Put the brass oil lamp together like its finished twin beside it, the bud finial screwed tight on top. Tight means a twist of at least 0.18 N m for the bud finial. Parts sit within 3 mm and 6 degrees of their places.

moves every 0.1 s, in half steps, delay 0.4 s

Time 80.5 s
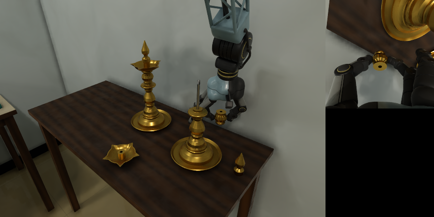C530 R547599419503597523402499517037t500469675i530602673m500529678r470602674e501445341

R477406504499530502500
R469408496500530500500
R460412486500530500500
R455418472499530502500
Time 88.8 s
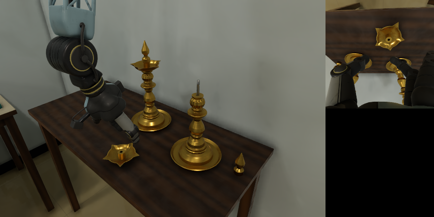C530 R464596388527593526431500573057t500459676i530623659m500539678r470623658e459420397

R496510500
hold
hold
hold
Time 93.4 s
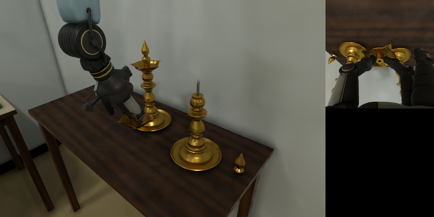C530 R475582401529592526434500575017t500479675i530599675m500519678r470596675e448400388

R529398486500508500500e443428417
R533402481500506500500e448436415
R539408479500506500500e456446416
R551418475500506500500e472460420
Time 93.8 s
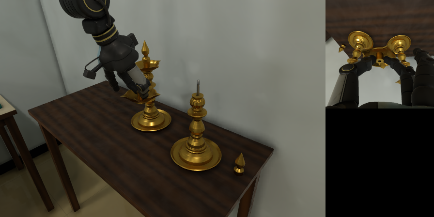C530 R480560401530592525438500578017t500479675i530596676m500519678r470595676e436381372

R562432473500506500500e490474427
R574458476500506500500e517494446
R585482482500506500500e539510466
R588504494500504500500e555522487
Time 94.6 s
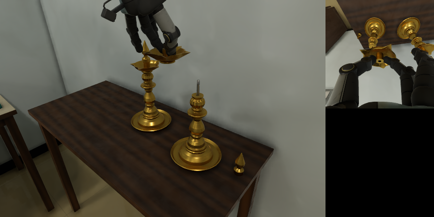C530 R504532392532592521445500584017t500479675i530594676m500519678r470595676e434370345

R521506506
hold
R500500500
hold
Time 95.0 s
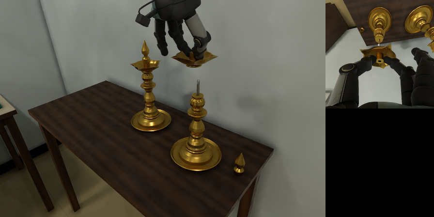C530 R519536394533592521447500584017t500479675i530594676m500519678r470595676e445375346

hold
hold
R498502499
R498506499
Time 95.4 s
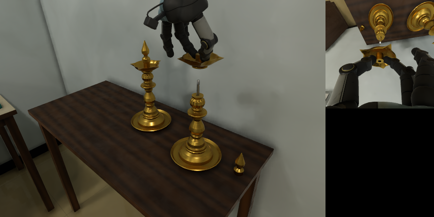C530 R521537395533592521446500584017t500479675i530594676m500519678r470595676e446376346

R498510499
R498508499
R498508499
R499508497
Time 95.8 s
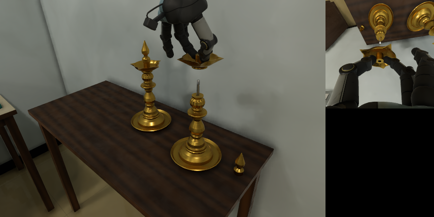C530 R521538394533592521446500584017t500479675i530594676m500519678r470595676e446376347

R501510498
R501508498
R498508499
R498508499
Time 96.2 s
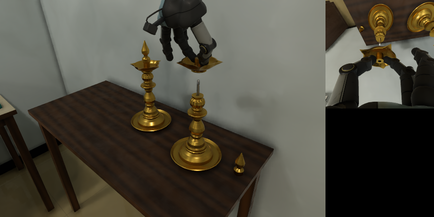C530 R521540394533592521446500584017t500479675i530594676m500519678r470595676e447378348

R498508499
R500508500
R500508500
R500508500
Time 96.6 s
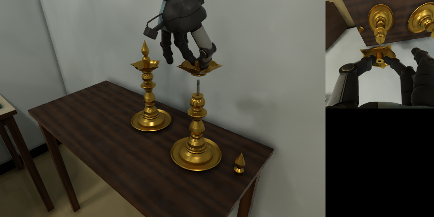C530 R521542394533592521446500584017t500479675i530594676m500519678r470595676e448378349

R498510499
R498508499
R498506499
R500504500
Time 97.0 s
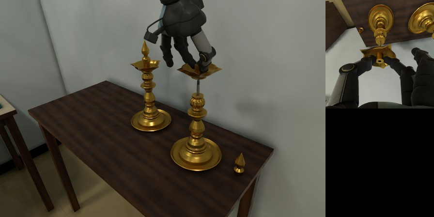C530 R521545394533592521446500584017t500479675i530594676m500519678r470595676e450380350

R500504500
R500502500
R500502500
R498504499
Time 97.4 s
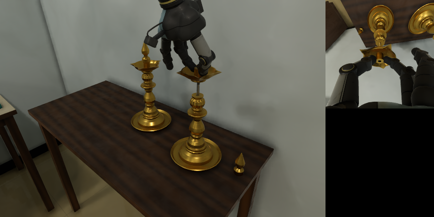C530 R521547394533592521446500584017t500479675i530594676m500519678r470595676e451381351

R501504498
R501504498
hold
R498500499
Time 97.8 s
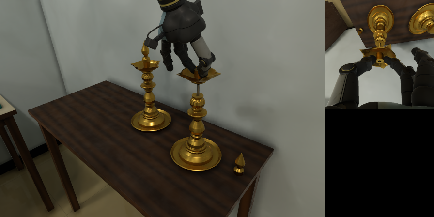C530 R521548394533592521446500584017t500479675i530594676m500519678r470595676e452382352

hold
hold
R500504500
R498510499
R498522499
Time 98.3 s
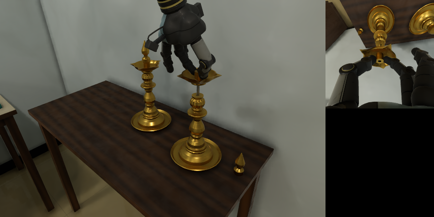C530 R521549394533592521446500584017t500479675i530594676m500519678r470595676e452382352

R500530500
R500532500
R498528499
R498518499500500500500
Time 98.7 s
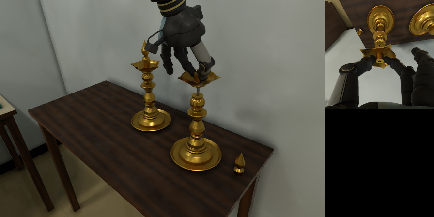C530 R521552394533592521446500584017t500479675i530594676m500519678r470595676e454384354

R498510499
R500504500
hold
hold
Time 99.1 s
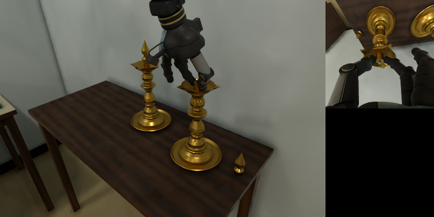C530 R521558394533592521446500584017t500479675i530594676m500519678r470595676e458388357

R500502500t500515494m500476490
Rt500505498m500492497
Rt500499500m500500501
R499502497m500501500
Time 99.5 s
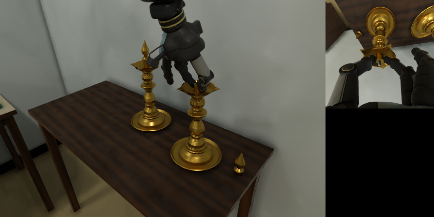C530 R521559394533592521446500584017t500479675i530594676m500519678r470595676e458389357

Rt500499500
R498500499m500500499
R494490498t500497500i500504498m500503499r500504498
R490480492t500492500i500513494m500507500r500512494
R479468477i500517491m500507500r500520489
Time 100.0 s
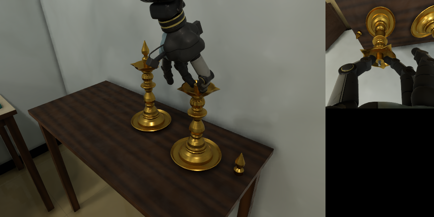C530 R521559394533592521446500584021t500477675i530594676m500521679r470595676e458389357

R470464462t500495500i500520488r500520488
R471472454499496502500i500518488m500502500r500517488
R479484455499494502500i500514490r500511491
R490494460499488504500r500508494
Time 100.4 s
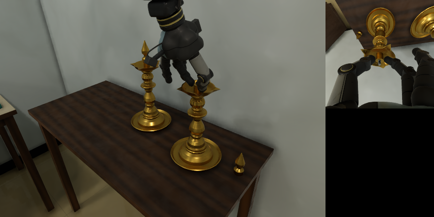C530 R519556393533592521446500584029t500473676i530601673m500525678r470601673e455385355

R494496461496482505500i500503497
R498498461496480505500
R502502462496478505500i500501499r500501499
R506506464496478505500i500504496
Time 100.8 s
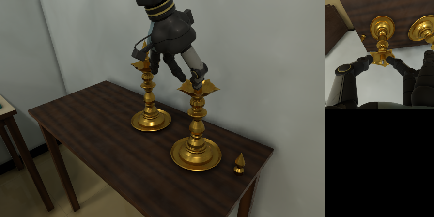C530 R514551385532592522444500583035t500470676i530621660m500528678r470620661e452381347

R510506465495478507500
R514508465495474507500i500504496e531522416
R520514461493468506500i500504496e536528415
R525518465493466506500e539536419
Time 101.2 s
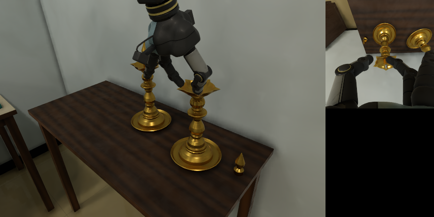C530 R513551375525594523431501573035t500470676i530621660m500528678r470624657e458381328

R528522468491464505500e541542428
R529524475491464505500e541546441
R532526480491466505500
R532528485490466503500
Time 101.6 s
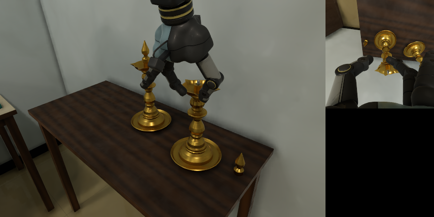C530 R516553367516596523417500556035t500470676i530622660m500528678r470625657e465387311

R533530487490464503500
R534530496490464503500
R536532497489466500500
R533532503489464500500
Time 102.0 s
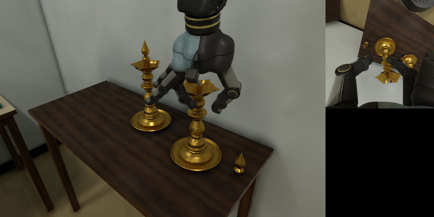C530 R523558362506598520405500532035t500470676i530622660m500528678r470625657e474397301

R530532505489464500500e537548504
R534536507490466498500e535548510
R535538510491466496500e533546520
R535540516489464496500
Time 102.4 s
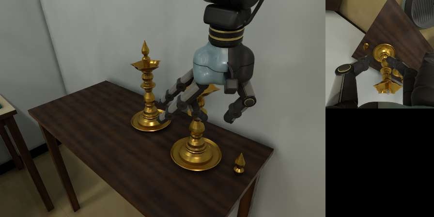C530 R530565361500599514400500505035t500470676i530622660m500528678r470625657e482407299

R534540518489466496500
R533542520491472496500
R531540519493478497500
R533546524497486497500
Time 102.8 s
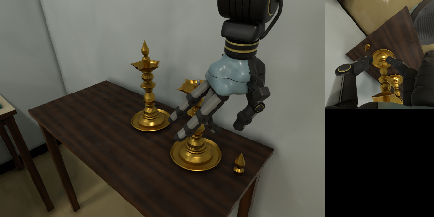C530 R537573362498600506403500478035t500470676i530622660m500528678r470625657e490418302

R539556533
R534558533
R527552530
R515538521
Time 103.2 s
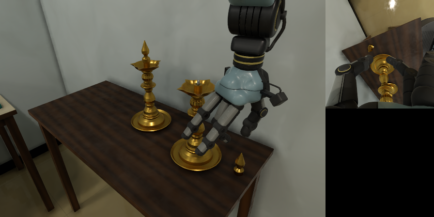C530 R544581365499600500408499460035t500470676i530622660m500528678r470625657e495426307

R507524514
R504510506
hold
R498500499
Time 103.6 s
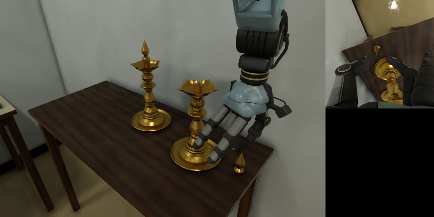C530 R551594373499600500409499458035t500470676i530622660m500528678r470625657e501440314

hold
Rt500498500m500502500
R500508500t500496500m500503500
R500518500m500503500
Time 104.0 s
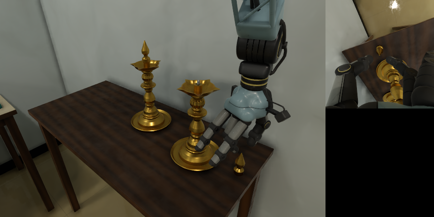C530 R552596374500600500409500458035t500470676i530622660m500528678r470625657e502441315

R501538498
R501554498
R501558498
R500552500
